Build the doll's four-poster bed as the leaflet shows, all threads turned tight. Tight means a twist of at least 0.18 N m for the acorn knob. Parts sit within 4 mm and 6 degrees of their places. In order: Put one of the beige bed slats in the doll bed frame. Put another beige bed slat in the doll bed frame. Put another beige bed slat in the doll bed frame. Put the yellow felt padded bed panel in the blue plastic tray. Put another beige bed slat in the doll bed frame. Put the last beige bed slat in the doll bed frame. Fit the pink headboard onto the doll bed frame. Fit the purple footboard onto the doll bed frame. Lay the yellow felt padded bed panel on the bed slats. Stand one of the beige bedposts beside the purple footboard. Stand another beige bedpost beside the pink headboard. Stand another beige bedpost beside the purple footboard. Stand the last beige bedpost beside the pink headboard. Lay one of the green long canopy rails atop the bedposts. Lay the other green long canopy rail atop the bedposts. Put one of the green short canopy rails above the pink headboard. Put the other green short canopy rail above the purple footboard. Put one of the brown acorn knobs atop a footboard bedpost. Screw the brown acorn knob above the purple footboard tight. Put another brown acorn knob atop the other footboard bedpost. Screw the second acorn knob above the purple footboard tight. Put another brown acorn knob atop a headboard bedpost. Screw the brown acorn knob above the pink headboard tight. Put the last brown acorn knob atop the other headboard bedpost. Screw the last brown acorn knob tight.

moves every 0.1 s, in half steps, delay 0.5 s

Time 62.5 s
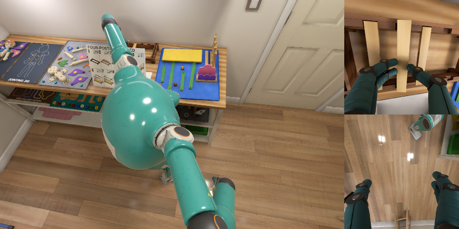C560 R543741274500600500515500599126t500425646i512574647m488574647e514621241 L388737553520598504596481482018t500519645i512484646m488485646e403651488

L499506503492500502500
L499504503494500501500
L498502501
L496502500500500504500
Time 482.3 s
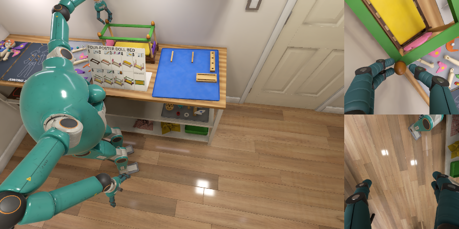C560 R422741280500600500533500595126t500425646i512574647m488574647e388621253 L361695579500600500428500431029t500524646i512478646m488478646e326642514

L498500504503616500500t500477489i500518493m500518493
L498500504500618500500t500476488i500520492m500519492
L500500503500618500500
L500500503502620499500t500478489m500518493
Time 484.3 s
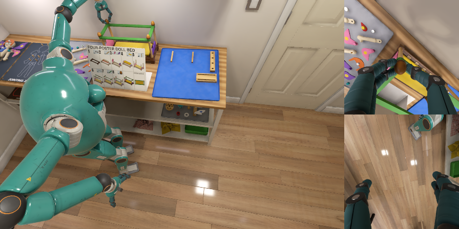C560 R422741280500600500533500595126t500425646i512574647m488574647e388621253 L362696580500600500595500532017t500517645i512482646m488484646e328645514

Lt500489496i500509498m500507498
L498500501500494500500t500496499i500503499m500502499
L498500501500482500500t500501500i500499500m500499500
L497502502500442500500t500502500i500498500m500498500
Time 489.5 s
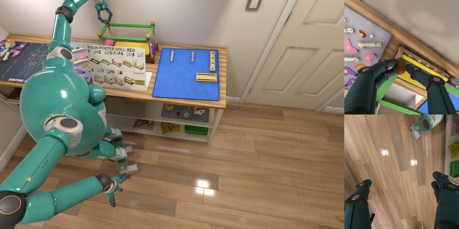C560 R422741280500600500533500595126t500425646i512574647m488574647e388621253 L362696581500600499596500528016t500516645i512482646m488484646e329646515

L497500502500442500500t500502500i500498500m500498500
L497500502500402500500t500503500i500497500m500497500
L498500501500384500500t500503500i500496500m500497500
L498500501498382501500t500502499
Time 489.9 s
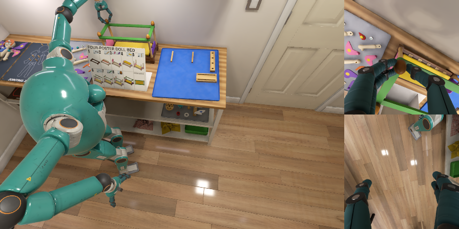C560 R422741280500600500533500595126t500425646i512574647m488574647e388621253 L362696581500600499596500528016t500516645i512482646m488483646e328646515

L497500500498380501500i500499500
L499500498498380501500i500501500
L499500498500380500500t500502500i500501500m500499500
L499500498499380498500i500500501
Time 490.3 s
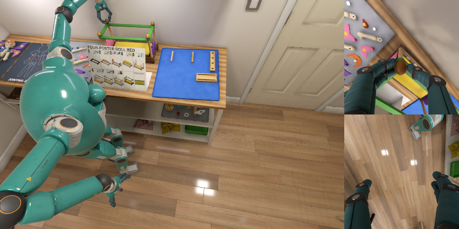C560 R422741280500600500533500595126t500425646i512574647m488574647e388621253 L361696581500600500569500572022t500520646i512480646m488481646e328645515

L499500498499380498500t500502501
L499500498498380501500i500499500m500499500
L499500498498380501500
L500500497498380501500t500501500
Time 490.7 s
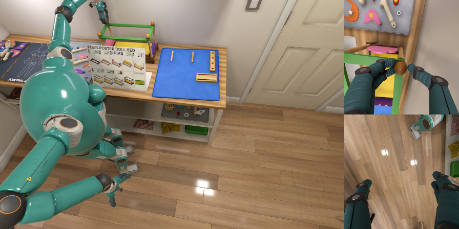C560 R422741280500600500533500595126t500425646i512574647m488574647e388621253 L361696581500600500488500599026t500521645i512478646m488479646e328645514

L500500497498380501500
L500500497500382500500
L502498499500382500500
L502498499497388500500
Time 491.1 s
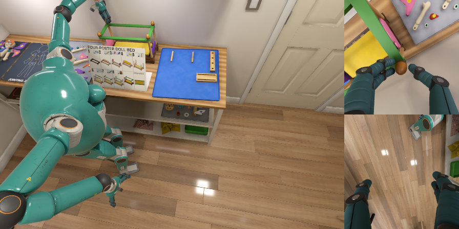C560 R422741280500600500533500595126t500425646i512574647m488574647e388621253 L360696581500600500415500552028t500523645i512478647m488478646e327644514

L502502499499430498500
L500502500500474500500
hold
hold
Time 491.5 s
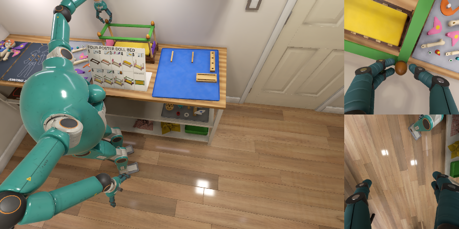C560 R422741280500600500533500595126t500425646i512574647m488574647e388621253 L360696580500600500406500467030t500524645i512477646m488478646e327643514

Lt500496500i500503500m500503500
L500500500500504500500t500495500i500504500m500504500
L497500500500510500500
L497500500500520500500t500496500i500504500m500504500
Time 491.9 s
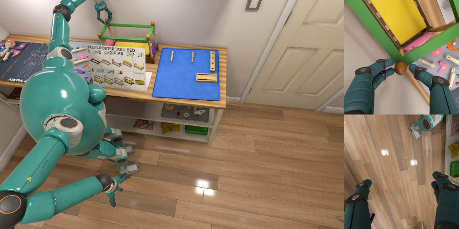C560 R422741280500600500533500595126t500425646i512574647m488574647e388621253 L361696580500600500428500430030t500524645i512477646m488478646e327643514

L497500502500558500500t500496499m500502500
L497500502502596499500t500486494i500511496m500511496
L498500501502614499500t500476488i500519492m500518492
L500498503502620499500
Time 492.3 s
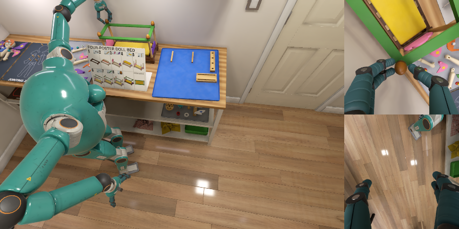C560 R422741280500600500533500595126t500425646i512574647m488574647e388621253 L361696580500600500426500433023t500520645i512480646m488480646e327643514

L500498503502620499500t500484493i500514495m500514495
L500496503503620500500t500485494m500512496
L500496503503620500500t500487495i500512496e504498502
L500498503501618502500m500512496
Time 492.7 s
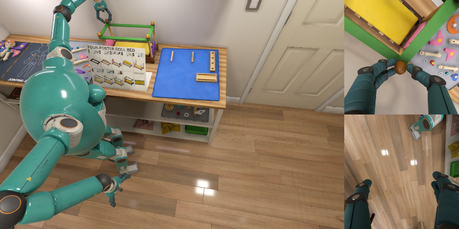C560 R422741280500600500533500595126t500425646i512574647m488574647e388621253 L360696581500600500401500488016t500516644i512482646m488483646e327643514

L501498502503618500500
L503502500500620500500t500488495i500512496m500511496
L503500500500620500500t500486494i500512496
L503500500502620499500t500488495i500511497m500510497
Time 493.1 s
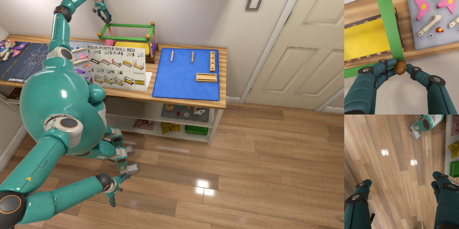C560 R422741280500600500533500595126t500425646i512574647m488574647e388621252 L360696581500600500421500562016t500516644i512483646m488483646e328644514

L503500500502620499500t500489496i500510497m500509497
L502502499502620499500t500490496
L502502499502618499500i500509497
L502502499502610499500t500490496m500508497
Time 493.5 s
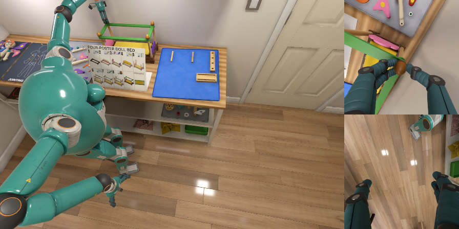C560 R422741280499600500533500594126t500425646i512574647m488574647e388621252 L361696582500600499498501600016t500516644i512483646m488483646e329645515

L503502500502570499500i500508498m500507498
L501500502502526499500t500491497
hold
L502500499500500500500
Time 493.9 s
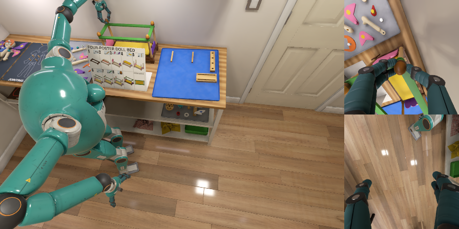C560 R422741280500600500533500595126t500425646i512574647m488574647e388621252 L361696581500600499576500565016t500516645i512483646m488483646e329645515

Lm500506498
L500500500500498500500t500495498i500504499m500503499
L500500500500492500500t500499500i500501500m500501500
L500500500500468500500t500501500i500499500m500499500
